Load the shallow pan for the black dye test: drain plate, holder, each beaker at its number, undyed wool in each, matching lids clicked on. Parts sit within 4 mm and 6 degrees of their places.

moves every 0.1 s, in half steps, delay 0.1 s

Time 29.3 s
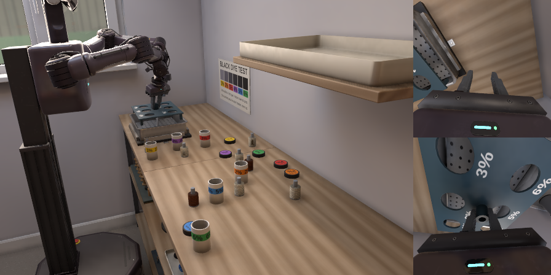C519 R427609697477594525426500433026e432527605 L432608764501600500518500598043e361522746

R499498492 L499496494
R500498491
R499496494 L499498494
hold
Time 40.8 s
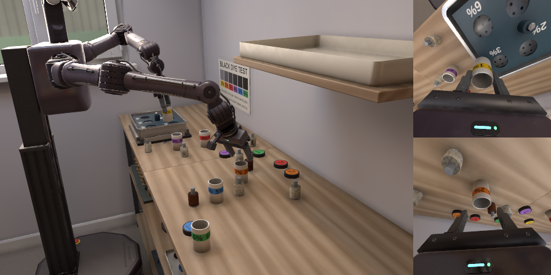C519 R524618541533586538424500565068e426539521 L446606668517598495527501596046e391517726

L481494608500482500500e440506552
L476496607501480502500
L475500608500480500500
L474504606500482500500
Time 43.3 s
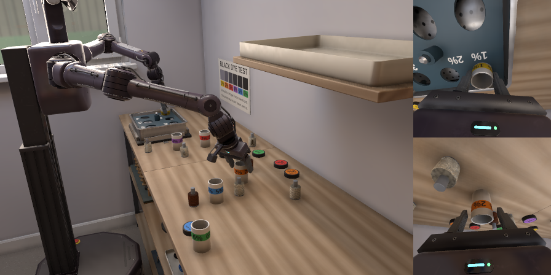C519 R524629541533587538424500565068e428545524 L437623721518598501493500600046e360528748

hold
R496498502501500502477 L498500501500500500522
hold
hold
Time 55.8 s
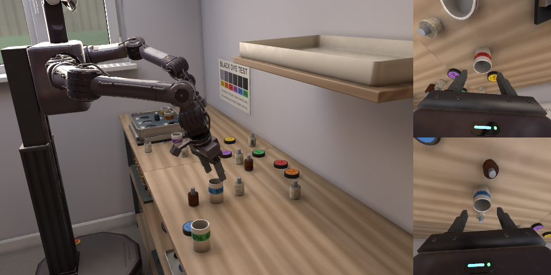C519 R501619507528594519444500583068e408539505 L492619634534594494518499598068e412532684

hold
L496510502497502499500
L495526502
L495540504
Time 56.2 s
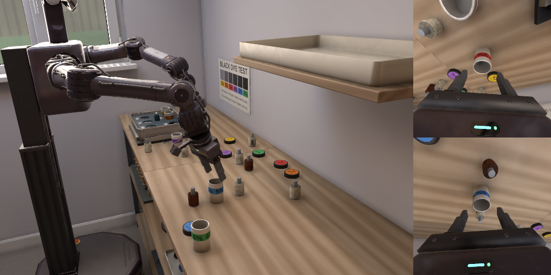C519 R501619508528594519444500583068e408539505 L492619634534594494519500598068e412532684

L497546503
L496534502
L498516501
L498504501
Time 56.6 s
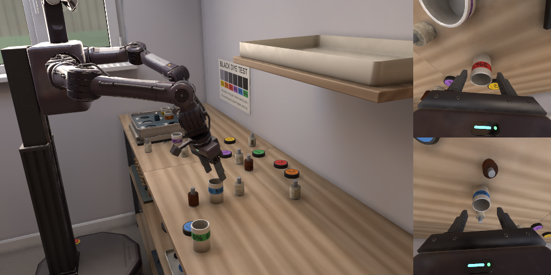C519 R501619508528594519444500583068e408539505 L491629634534594493519500598068e413538684

hold
hold
L496498502500500500477
hold
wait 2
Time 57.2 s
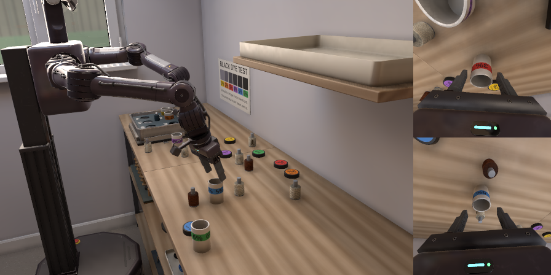C519 R501619508528594519444500583068e408539505 L491630634534594493519500598068e413538683

hold
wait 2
L496498502500500500497
L496496502
L496486502500500500496
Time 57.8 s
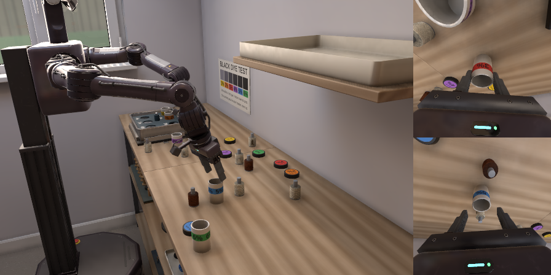C519 R501619508528594519444500583068e408539505 L491630634534594493519500598046e413538683

L493474503500500500508
L483456516
L471444533e491458544
L457442550e483454565
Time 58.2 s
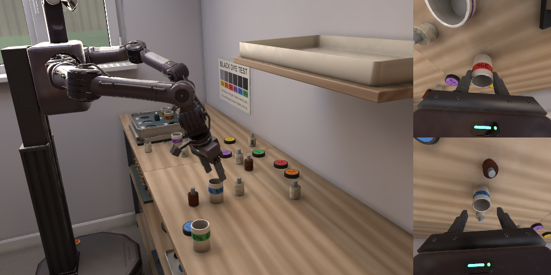C519 R501619508528594519444500583068e408539505 L490624635534594493519500598046e412535686

L445446562e476460577
L441454569e468466580
L438460572e463474578
L437464570e456476577
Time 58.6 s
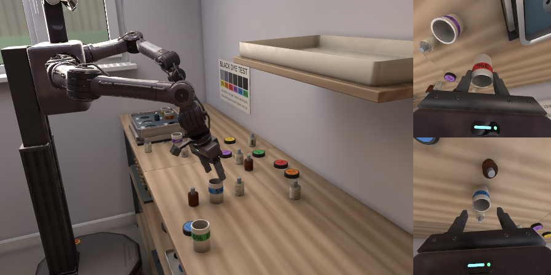C519 R501619508528594519444500583068e408539505 L479613648534594493519500598046e406525704

L436470571e452480573
L435476574e445486573
L434482576e440492571
L435494576e439500565
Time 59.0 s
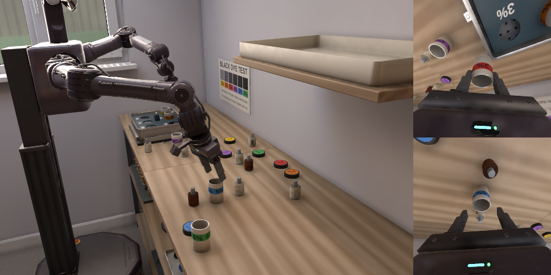C519 R501619508528594519444500583068e408539505 L466606664534594493519500598046e394520723

L441508569e441506558
L457524550e460512538
L474532529
L488524512
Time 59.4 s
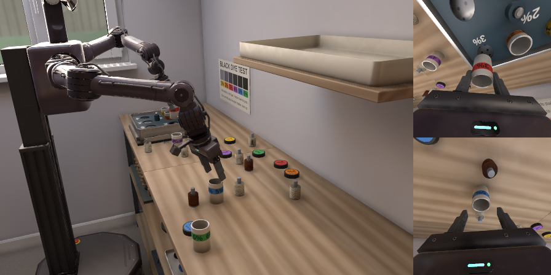C519 R500619508528594519444500583068e408539505 L453608678534594493519500598046e381521735

L497512503
hold
hold
hold
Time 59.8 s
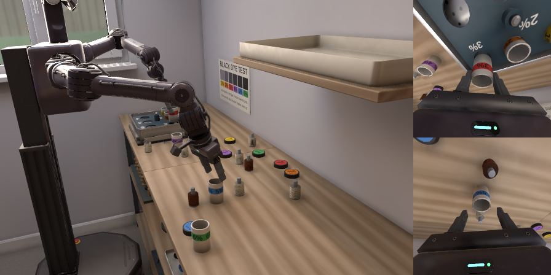C519 R501619508528594519444500583068e408539505 L452611679533594493519500598046e381523736

R498510501 L494502501
R500526500499500498500 L493508499
R500540500 L495520498
R498546501 L496530500
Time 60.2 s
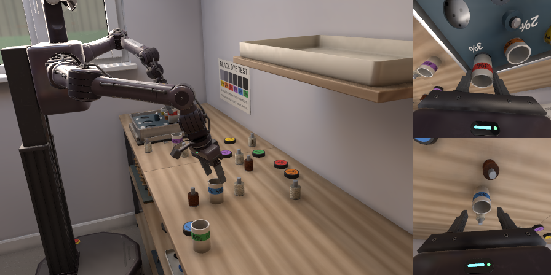C519 R501621508528594519444500583068e408540505 L452612679533594493519500598046e381524736

R498534501 L496538502
R497516503 L496540502
L496528502
L496514502
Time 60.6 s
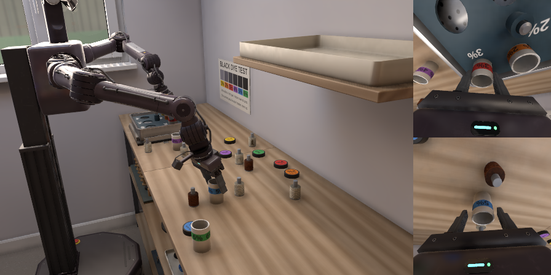C519 R501630508528594519444500583068e410542506 L451621679533594493519500598046e382528736

hold
L498500501
hold
hold
R496498502
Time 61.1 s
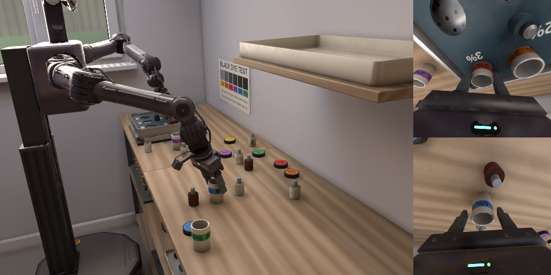C519 R501630507529594519444500583068e410542506 L451623679533594493519500598046e383529736

hold
R496498502500500500477 L496498502500500500522
hold
hold
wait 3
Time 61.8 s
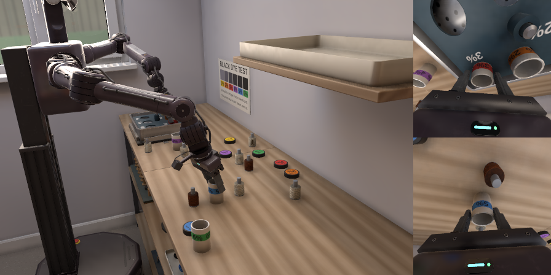C519 R501630508528594519444500583047e410542506 L451623679533594493519500598065e383529736

hold
hold
R498490501 L498482501e501488497
R498480501 L498454501e497474497
R491470515500498500500 L502444505500500504500e499472494
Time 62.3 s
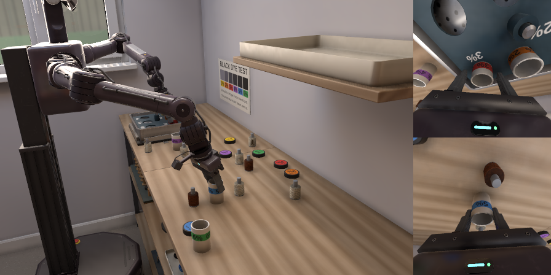C519 R501630508528594519444500583047e410542506 L451621679533594493519500598068e383528736

R479462540500496500500 L512458512501500513500
R468464565500494500500 L527472521504500518500
R461470584500494500500 L539480528506500523500
R458476592500492500500 L545484532506500528500
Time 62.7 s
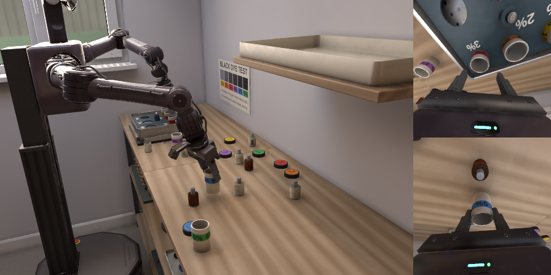C519 R497623516528594520442500581047e405540503 L455612681525597494519501598068e385522733

R455478595500492500500 L545486532506500528500
R454480598502492499500 L539488528504500524500
R454482596502492499500 L530492522504500518500
R454484596500492500500 L516494515502500510500
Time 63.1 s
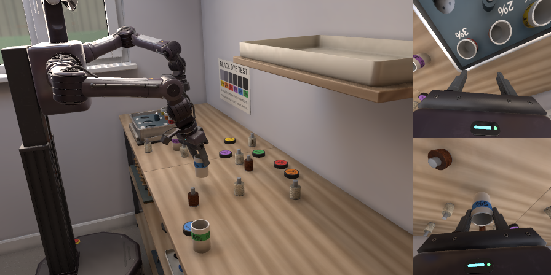C519 R488618536527594521437500578047e399540500 L465609688505600498519501598068e396520720

R454484598500492500500
R453484599500492500500
R454484598500492500500
R456486597501492502500e532492516 Le504500494
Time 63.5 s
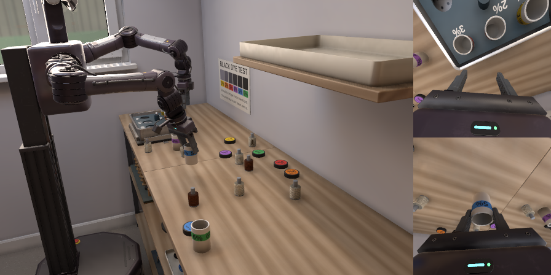C519 R478615558526594522433501574047e399540500 L467608690500600499519501598068e399520716

R455488595503492501500e536490521
R455488595502492499500e539492524
R454488596500492500500
R454486598500492500500
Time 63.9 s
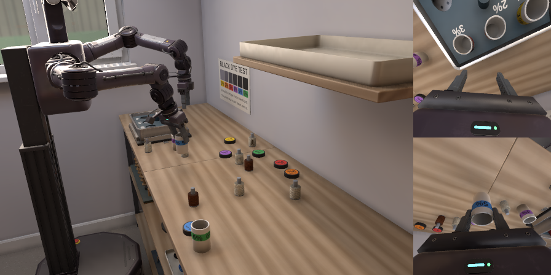C519 R468613579524594525428500570047e406538504 L468608690500600499519501598068e399520715

R454490598500490500500
R454490598500492500500
R454490598500492500500e567490564
R454490596500492500500e562486568 L498498501
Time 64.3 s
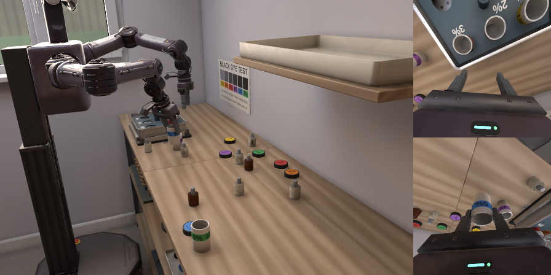C519 R458610601523594526424501565047e419537514 L468608690500600499519501598068e399520715

R454492598503492501500 Le505502491
R455492595500492500500
R454490598500492500500
R454492596500492500500
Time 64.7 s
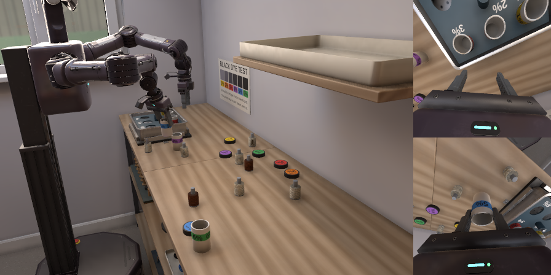C519 R450609620521594527421500561047e433534531 L468608690500600499519500598068e399519715

R455492595502492499500
R453494599503492501500e527482602
R454494596500492500500e517468611
R455494595500492500500e509478610
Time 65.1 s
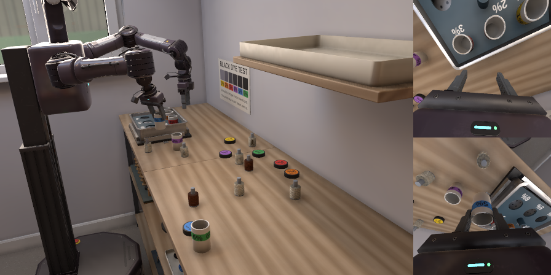C519 R439608644519594529417500556047e441532554 L468608690500600499519501598068e399519715

R454496596500492500500e503494602
R453498594502492499500e495498599
R455498593502492499500
R455500593500492500500
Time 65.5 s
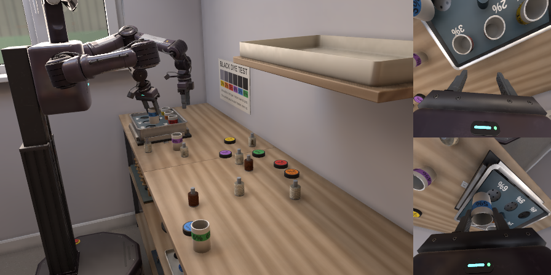C519 R430607663518594529414500551047e441528578 L468608690500600499519501598068e399519715

R455504593500492500500
R459510583502492499500
R468516565502494499500
R480516538502496499500
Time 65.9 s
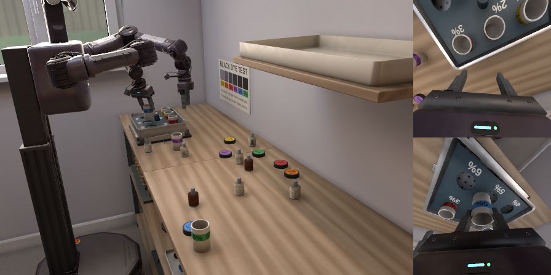C519 R419609687516594530411500545047e436530599 L468608690500600499519501598068e399519715

R491510513
R497504499
hold
hold
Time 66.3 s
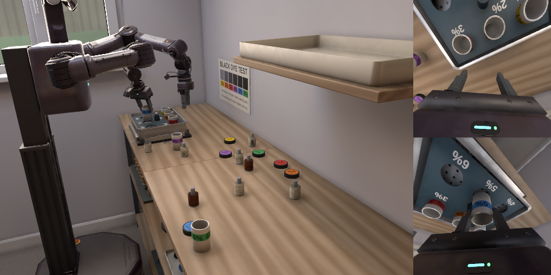C519 R417612692515594531410500544047e433532604 L468608690500600499519501598068e400519715

hold
R499498498
hold
R500498496 L498498495
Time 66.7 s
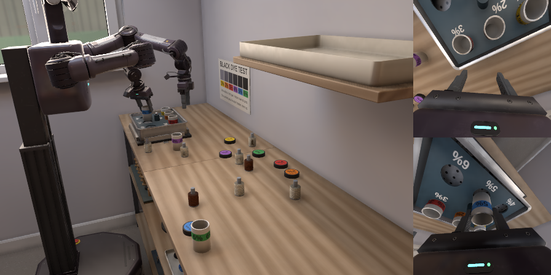C519 R417612692515594531410500544047e433532604 L468608690500600499519501598068e399519715

R501498493
L498498495
hold
hold
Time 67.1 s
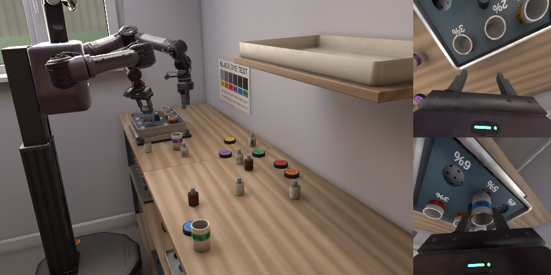C519 R417612691515594531410500544047e434532603 L468608690500600499519501598068e400519715

R496502495
R493506494
R496518495e499502503
R497530497e499508503
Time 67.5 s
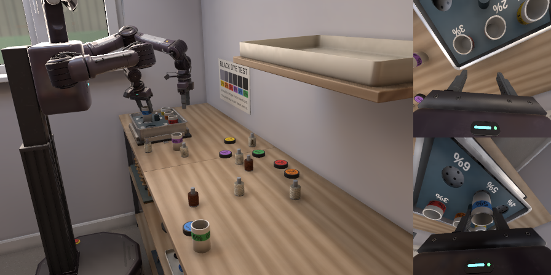C519 R417613691515594531410500544047e434532603 L468608690500600499519501598068e400519715

R497536497
R498540496
R499530498
R498516496
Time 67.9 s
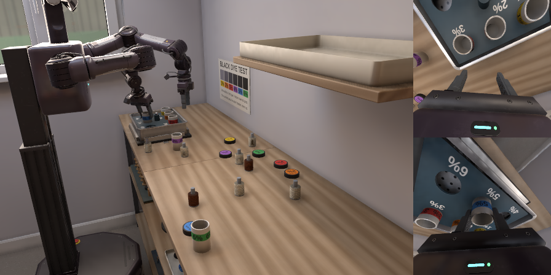C519 R416621691515594531410500544047e434536604 L468608690500600499519501598068e400520715

R498504496
hold
hold
R498498496498500501521
hold
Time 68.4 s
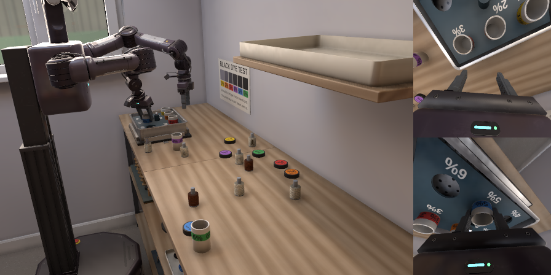C519 R416623691515594531410500543047e434537604 L468608690500600499519501598068e400519715

R498498496500500500500
hold
R499498498
hold
